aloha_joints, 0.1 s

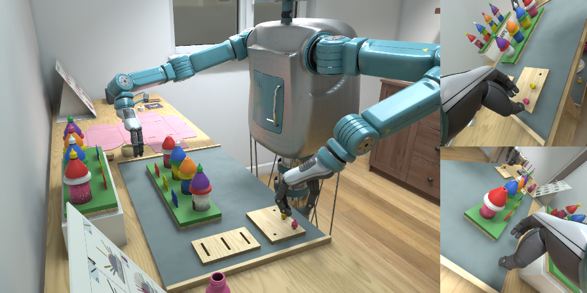R joints 78 16 -70 50 100 -71 -66, 588 -77 86, 0 0 -100, 0 100 0, 60, tips 15 9 124, 21 84 126, 4 84 125. L joints 90 113 -110 121 99 -31 -34, 311 445 78, 0 1 -100, -86 50 0, 25, tips 15 -27 125, 21 -67 126, 4 -67 125. Torso joints 295. Base. Camera 753 1012 520, -37 -85 -37, -92 40 -1
[1.570, 1.964, -1.926, 2.118, 1.728, -0.546, -0.600, 0.26, 0.015, -0.027, 0.125, 0.021, -0.067, 0.126, 0.004, -0.067, 0.125, 1.358, 0.287, -1.223, 0.870, 1.744, -1.233, -1.154, 0.62, 0.015, 0.009, 0.124, 0.021, 0.084, 0.126, 0.004, 0.084, 0.125, 0.295, 0.000, 0.000, 0.000]

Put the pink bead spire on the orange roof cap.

[1.566, 1.954, -1.942, 2.110, 1.725, -0.527, -0.604, 0.26, 0.015, -0.027, 0.125, 0.021, -0.067, 0.126, 0.004, -0.067, 0.125, 1.358, 0.287, -1.223, 0.869, 1.744, -1.233, -1.154, 0.63, 0.015, 0.009, 0.124, 0.021, 0.084, 0.126, 0.004, 0.084, 0.125, 0.295, 0.000, 0.000, 0.000]
